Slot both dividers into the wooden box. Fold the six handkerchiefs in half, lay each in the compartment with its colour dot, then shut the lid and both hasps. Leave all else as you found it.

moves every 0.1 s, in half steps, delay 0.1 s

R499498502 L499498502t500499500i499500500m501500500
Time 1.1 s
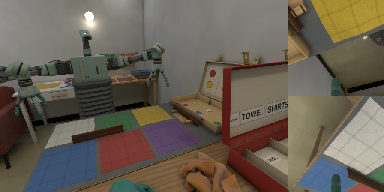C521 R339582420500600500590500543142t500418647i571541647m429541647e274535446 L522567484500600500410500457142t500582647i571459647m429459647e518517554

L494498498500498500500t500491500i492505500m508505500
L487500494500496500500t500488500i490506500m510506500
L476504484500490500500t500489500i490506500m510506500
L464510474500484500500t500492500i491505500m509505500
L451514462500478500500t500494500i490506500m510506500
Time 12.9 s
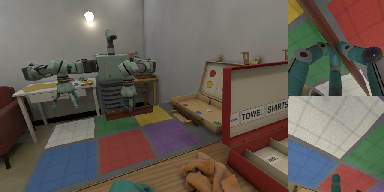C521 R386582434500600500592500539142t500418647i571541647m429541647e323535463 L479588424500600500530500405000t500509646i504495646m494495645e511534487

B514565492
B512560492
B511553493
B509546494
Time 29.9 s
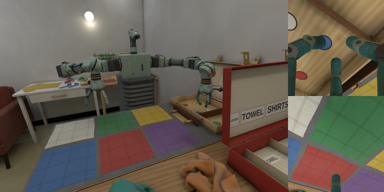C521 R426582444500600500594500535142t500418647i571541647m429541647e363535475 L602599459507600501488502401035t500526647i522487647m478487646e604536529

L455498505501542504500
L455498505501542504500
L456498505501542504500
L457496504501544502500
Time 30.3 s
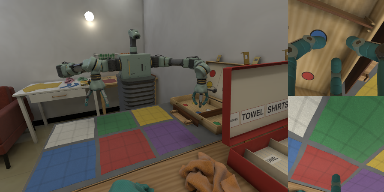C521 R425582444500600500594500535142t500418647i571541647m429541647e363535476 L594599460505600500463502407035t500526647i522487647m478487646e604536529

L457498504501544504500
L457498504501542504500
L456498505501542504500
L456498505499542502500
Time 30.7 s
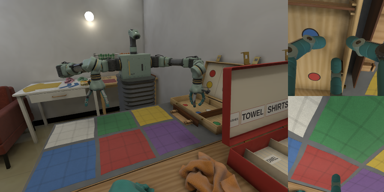C521 R425582444500600500594500535142t500418647i571541647m429541647e363535476 L586599460503600500440502420035t500526647i522487647m478487646e604535528

L456498505499542502500
L457498504501542502500e490504484
L457498504501542504500e490506484
L457500504501542504500e490506484
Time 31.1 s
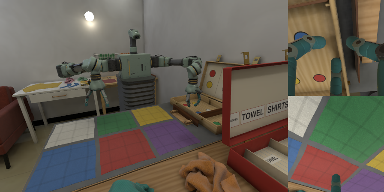C521 R425582444500600500594500535142t500418647i571541647m429541647e363535476 L578599461501600500420501440035t500526647i522487647m478487646e602535526

L459508504501538502500e488506484
L463514503500534500500
L472518504500526500500
L482514503500518500500
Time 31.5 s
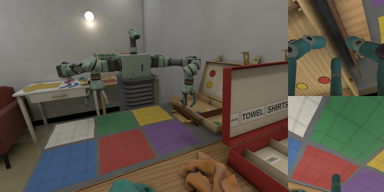C521 R425582444500600500594500535142t500418647i571541647m429541647e363535475 L571600461500600500410500457035t500526647i522487647m478487646e601536525

L491508501499510502500
hold
hold
L501498504500500500500
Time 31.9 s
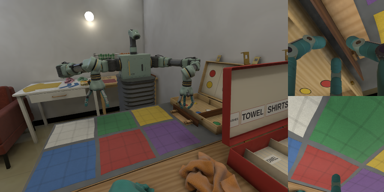C521 R425582444500600500594500535142t500418647i571541647m429541647e363535475 L569602461500600500406500465035t500526647i522487647m478487646e600537524

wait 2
L499500502
L499506502
L499514502
L501522502
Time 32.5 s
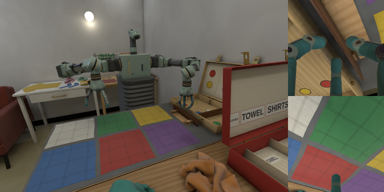C521 R425582444500600500594500535142t500418647i571541647m429541647e363535475 L569603461500600500406500465035t500526647i522487647m478487646e600537524

L501528502
L501532502
L499530502
L499528502
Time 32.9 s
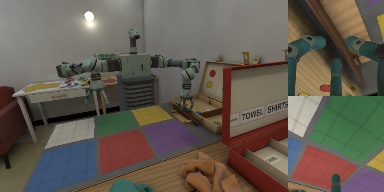C521 R425582444500600500594500535142t500418647i571541647m429541647e363535475 L569608461500600500406500465035t500526647i522487647m478487646e600541524

L499522502
L501514502
L501506502
hold
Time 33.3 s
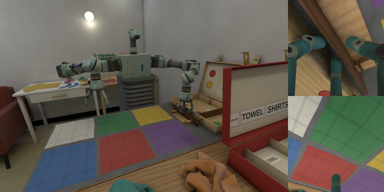C521 R425582444500600500594500535142t500418647i571541647m429541647e363535475 L569612461500600500406500465035t500526647i522487647m478487646e600542524

hold
L499498502
hold
Lt500495499i497502500m503502500
Lt500494499i496503500m504502500
Lt500494500i496503500m504502500
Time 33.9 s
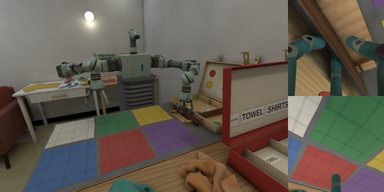C521 R425582444500600500594500535142t500418647i571541647m429541647e363535475 L569612461500600500406500465034t500525647i522487647m478488646e600543524

Lt500495500i496503500m504502500
Lt500496500i496503500m504502500
Lt500495500i495502500m504502500
Lt500495500i495502500m504502500
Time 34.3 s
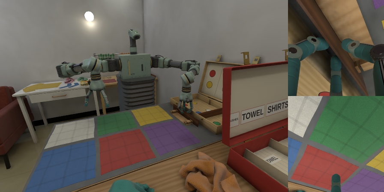C521 R425582444500600500594500535142t500418647i571541647m429541647e363535475 L569612461500600500406500465022t500518647i517491647m483490647e600543524

Lt500495500i495502500m504502500
Lt500495500i495503500m504503500
Lt500495500i495503500m504503500
Lt500497500i495503500m504503500
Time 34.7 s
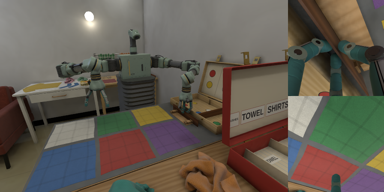C521 R425582444500600500594500535142t500418647i571541647m429541647e363535475 L569612461500600500406500465009t500511647i511493647m488493647e600543524

Lt500501500i500501500m505503500
Lt500501499i501501499m505503499
Lm506504499
Lt500494497i493505496m506504496
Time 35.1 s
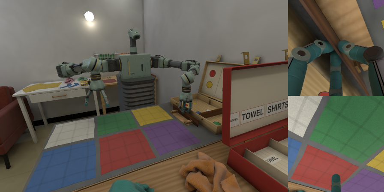C521 R425582444500600500594500535142t500418647i571541647m429541647e363535475 L569612461500600500406500465006t500512647i510494647m491494647e600543524

Lt500484492i481511488m517511488
Lt500475485i471517478m526516477
Lt500473482i471518474m528518473
Lt500474483i472517475m528517474
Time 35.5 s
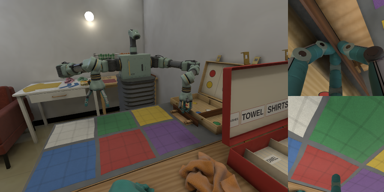C521 R425582444500600500594500535142t500418647i571541647m429541647e363535475 L569612461500600500406500465000t500510646i505496645m495496646e600543524

hold
hold
L499488502
L499480502
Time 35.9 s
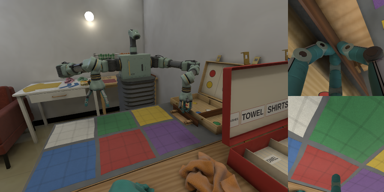C521 R425582444500600500594500535142t500418647i571541647m429541647e363535475 L569612461500600500406500465000t500510646i505496645m495496645e600543524

L499464502
L499450502
L499434502
L501424504500496500500
